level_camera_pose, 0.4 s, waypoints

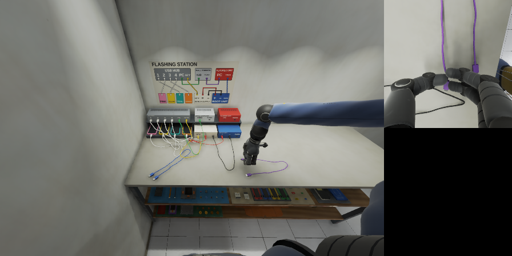R 353 705 507, 0 100 0, -6 0 -100, 0, tips 0 -13 158, 15 4 160, -15 11 160. Base. Camera 757, 0 65 76, 100 1 0
R588676377500600500494500400000t500500500i500500500m500500500 B500500500

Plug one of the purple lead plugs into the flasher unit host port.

R582666387499600499449499414000t500506497i500496498m500494497
